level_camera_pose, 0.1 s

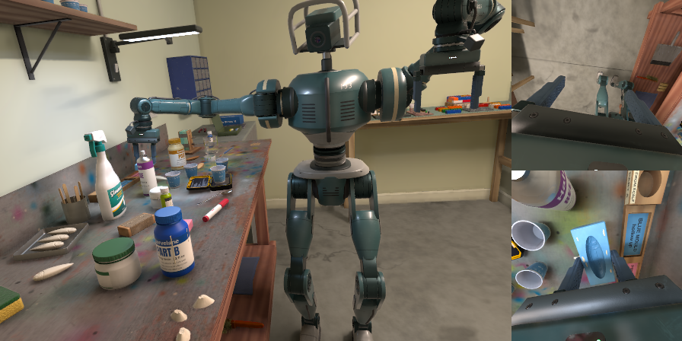R -458 291 1216, -11 99 0, -99 -11 -3, 51. L 438 122 777, 0 100 0, -98 0 21, 110. Base. Camera 392, -3 29 96, 100 10 0
R386573554489599500401489497051 L609530444500600500402500521110 B500500500

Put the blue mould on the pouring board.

R374575553493600500400493507049 L610530444
